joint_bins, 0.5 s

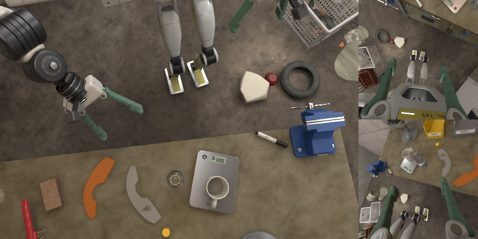R joints 24 99 25 130 -60 15 134, 498 -388 312, 51 40 -76, 26 -92 -31, 124. L joints 165 14 -86 116 -80 49 -163, 350 60 402, 0 0 -100, 0 -100 0, 124. Torso joints 479. Camera 676 -266 1045, -18 6 -98, 30 96 0

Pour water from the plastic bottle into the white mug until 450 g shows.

129 51 83 133 165 47 47 255 129 128 128 128 128 128 128 255 127
